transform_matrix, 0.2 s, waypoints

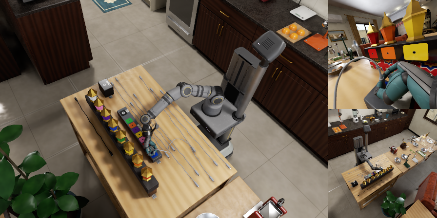R 641 115 54, -21 84 -50, 96 27 6, 0, tips 18 31 89, 16 49 92, 6 38 53. Base. Camera 1065 677 1444, -38 -46 -80, -82 58 5
matrix: -0.183 0.961 -0.209 0.641 0.468 0.272 0.841 0.115 0.864 0.056 -0.500 0.054; gripper: 0.000; thumb: 0.018 0.031 0.089; index: 0.016 0.049 0.092; middle: 0.006 0.038 0.053
base: 0.000 0.000 0.000

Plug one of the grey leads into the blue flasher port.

matrix: -0.255 0.919 -0.300 0.640 0.437 0.387 0.812 0.114 0.863 0.076 -0.500 0.047; thumb: 0.019 0.056 0.071; index: 0.022 0.023 0.070; middle: 0.006 0.038 0.052
